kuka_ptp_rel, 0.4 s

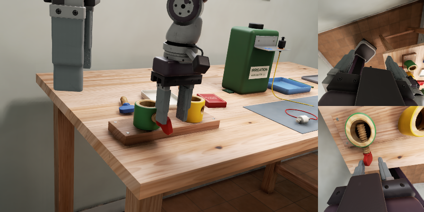R joints -10 41 39 83 1 17 45, 437 -120 930, 1 0 -100, -58 -82 -1, 42. L joints -2 31 18 96 0 36 31, 470 177 1080, 0 0 -100, 48 -88 0, 94. Torso joints 866. Camera 248 486 1172, 32 -89 -33, -92 -37 10

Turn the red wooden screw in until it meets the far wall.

R: PTP_REL {A1 2.19, A2 -1.51, A3 1.33, A4 2.21, A5 0.05, A6 -1.99, A7 -2.22}
L: PTP_REL {A1 0.05, A2 0.12, A3 -0.02, A4 -0.12, A5 0.05, A6 0.04, A7 -0.10}
